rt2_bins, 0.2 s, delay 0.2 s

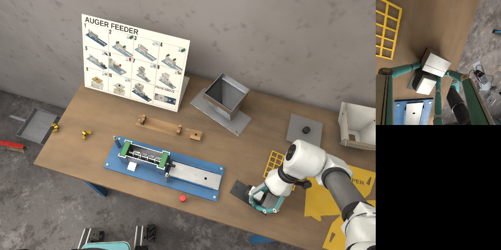R 215 -611 45, -24 18 -95, -76 57 30, 33, tips 0 -58 199, 4 2 200, -5 2 200. Base. Camera 72 -327 933, 46 -6 -89, -5 -100 4

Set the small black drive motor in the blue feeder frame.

0 128 128 128 128 128 128 156 128 135 126 122 124 122 134 125 123 128 128 128
